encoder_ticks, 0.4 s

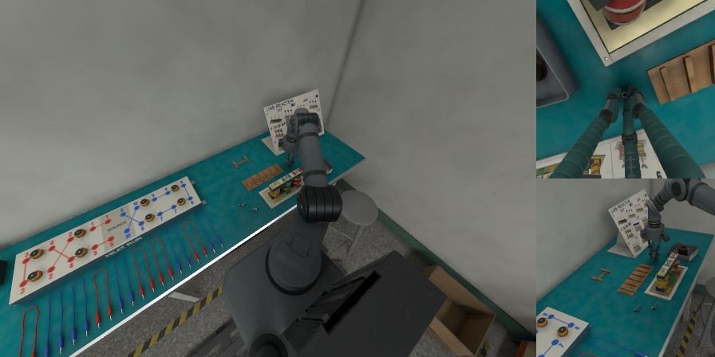R joints 64 -31 72 59 -16 58 -65, 534 -408 17, 0 -1 -100, -28 96 -1, 17. Torso joints 802. Camera 1 125 828, 50 -35 -79, -58 -82 0
2779,1695,2862,2717,1871,2703,1312,17,802

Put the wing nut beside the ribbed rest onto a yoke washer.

2783,1690,2833,2732,1866,2719,1274,0,802
